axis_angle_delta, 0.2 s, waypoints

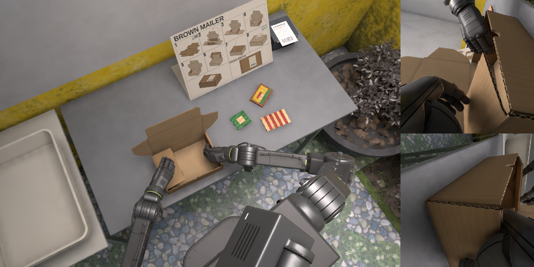R 430 -185 810, 62 -26 -74, 27 96 -11, 4, tips 8 32 102, 15 49 103, 3 49 105, -10 48 102, -23 48 91. L 473 20 865, 63 -20 -75, -9 94 -33, 60, tips 13 -4 105, 17 -78 105, 4 -75 105, -11 -75 102, -23 -77 91. Base. Camera 145 100 2050, 28 -22 -93, -62 -78 0

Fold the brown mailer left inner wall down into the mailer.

right position: 0.1 -0.1 -0.6; rotation: -0.48 0.80 -0.36 0.4; gripper: 0.0; thumb: 1.0 3.5 -2.3; index: 0.1 -1.5 -0.7; middle: 0.1 -1.1 -0.5; ring: 0.0 -0.4 -0.1; little: 0.0 -0.1 0.0
left position: 0.1 0.0 -0.3; rotation: 0.45 -0.69 0.56 1.0; thumb: 0.0 0.0 0.0; index: 0.1 0.0 0.0; middle: 0.0 0.0 0.0; ring: 0.0 0.0 0.0; little: 0.0 0.0 0.0
base: 0.0 0.0 0.0
